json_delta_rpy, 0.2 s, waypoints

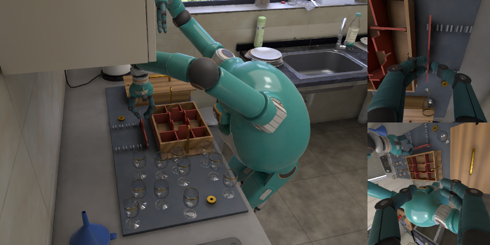R 353 -260 372, 5 51 -86, -7 -86 -51, 48, tips 0 -33 145, 12 32 147, -12 32 147. L 492 9 120, 1 0 -100, 100 0 1, 9, tips 0 14 145, 12 -13 147, -12 -13 147. Base. Camera 606 1088 828, -21 -80 -57, -97 24 2

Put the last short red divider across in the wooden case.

{"right": {"position": {"x": 0.1, "y": 0.0, "z": 0.0}, "rotation": {"roll": -0.1, "pitch": 0.0, "yaw": -0.1}, "thumb": {"thumb_x": 0.0, "thumb_y": -0.1, "thumb_z": 0.0}, "index": {"index_x": 0.0, "index_y": 0.2, "index_z": -0.1}, "middle": {"middle_x": 0.0, "middle_y": 0.1, "middle_z": -0.1}}, "left": {"position": {"x": -0.9, "y": -1.1, "z": -13.0}, "rotation": {"roll": 0.0, "pitch": 0.0, "yaw": -0.5}, "grip": 0.08, "thumb": {"thumb_x": 0.0, "thumb_y": 0.1, "thumb_z": 0.0}, "index": {"index_x": 0.0, "index_y": 0.5, "index_z": 0.0}, "middle": {"middle_x": 0.0, "middle_y": -0.1, "middle_z": 0.0}}, "base": {"forward": 0.1, "left": 0.0, "turn_left": 0.0}}
